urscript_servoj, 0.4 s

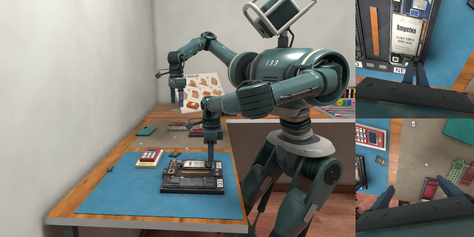R joints -19 121 20 122 -66 73 -141, 362 -324 199, 1 0 -100, 0 -100 0, 110. L joints 85 17 -102 112 -100 79 -112, 340 7 34, 1 0 -100, -47 -88 0, 9. Torso joints 376. Base. Camera 756 898 429, -30 -92 -23, -95 32 -4
servoj([-0.3344, 2.1130, 0.3437, 2.1223, -1.1464, 1.2720, -2.4671]) # right
rq_move(0) # right
servoj([1.4792, 0.2990, -1.7873, 1.9507, -1.7516, 1.3796, -1.9507]) # left
rq_move(234) # left
set_torso([0.376])
set_base([0.000, 0.000, 0.0000])

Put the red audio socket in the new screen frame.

servoj([-0.3353, 2.1139, 0.3443, 2.1219, -1.1459, 1.2718, -2.4670]) # right
servoj([1.4764, 0.2989, -1.7900, 1.9491, -1.7559, 1.3771, -1.9509]) # left
rq_move(225) # left
